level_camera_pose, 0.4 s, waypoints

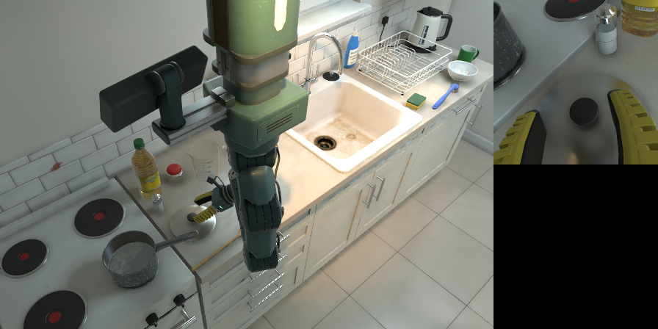R -180 1130 921, -81 58 -2, -3 0 100, 63. Base. Camera 2119, 0 70 72, 100 0 0
R455782480419558498497500600063 B500500500

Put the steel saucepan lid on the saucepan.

R448793481419558498497500600055
